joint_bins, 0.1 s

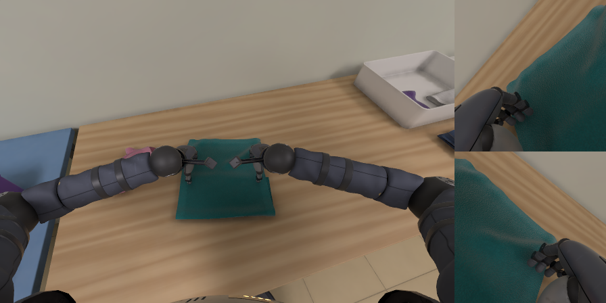R joints 51 38 -78 113 23 -76 71, 495 -98 831, -2 -1 -100, 99 10 -2, 72, tips 15 4 125, 21 90 125, 4 90 125, -13 91 122, -28 92 108. L joints 45 40 -71 116 21 -78 68, 490 121 832, -1 0 -100, -100 6 1, 72, tips 15 -3 125, 21 -90 126, 4 -90 125, -13 -90 122, -28 -93 108. Torso joints 709. Base. Head 0 53. Camera 125 0 1412, 61 0 -80, 0 -100 0

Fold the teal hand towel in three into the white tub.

128 128 128 128 127 128 128 191 128 128 128 128 128 128 128 128 128 128 128 128 128 128 128 128 128 128 127 127 128 128 191 128 128 128 128 128 128 128 128 128 128 128 128 128 128 128 128 128 128 128 128 128
